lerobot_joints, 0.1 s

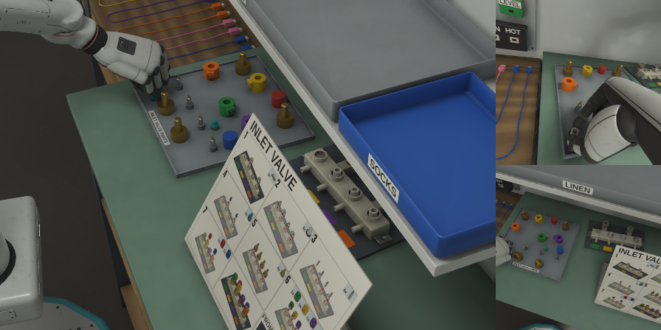R joints -53 3 121 -67 46 107, 480 387 31, 15 31 -94, 94 -35 3, 3, tips 22 49 176, 22 85 177, 9 62 103, -14 57 92, -31 56 83. Torso joints 320. Base. Camera 407 -1131 1130, 14 72 -68, 98 -22 -3
{"j1.pos": -53.0, "j2.pos": 2.5, "j3.pos": 121.4, "j4.pos": -67.0, "j5.pos": 45.5, "j6.pos": 107.3, "grip.pos": 2, "thumb_x.pos": 21.6, "thumb_y.pos": 49.1, "thumb_z.pos": 175.7, "index_x.pos": 22.2, "index_y.pos": 85.0, "index_z.pos": 177.3, "middle_x.pos": 9.0, "middle_y.pos": 62.0, "middle_z.pos": 103.4, "ring_x.pos": -14.1, "ring_y.pos": 57.5, "ring_z.pos": 92.0, "little_x.pos": -30.5, "little_y.pos": 55.6, "little_z.pos": 83.4, "t1.pos": 320.2, "forward.pos": 0.0, "left.pos": 0.0, "turn_left.pos": 0.0}

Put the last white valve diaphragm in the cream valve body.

{"j1.pos": -53.1, "j2.pos": 2.7, "j3.pos": 121.2, "j4.pos": -67.1, "j5.pos": 46.1, "j6.pos": 107.5, "grip.pos": 1, "thumb_x.pos": 21.6, "thumb_y.pos": 48.1, "thumb_z.pos": 176.7, "index_x.pos": 22.2, "index_y.pos": 86.0, "index_z.pos": 178.3, "middle_x.pos": 9.0, "middle_y.pos": 62.0, "middle_z.pos": 105.4, "ring_x.pos": -14.1, "ring_y.pos": 57.5, "ring_z.pos": 94.0, "little_x.pos": -29.5, "little_y.pos": 55.6, "little_z.pos": 84.4, "t1.pos": 320.2, "forward.pos": -0.1, "left.pos": 0.2, "turn_left.pos": 0.0}
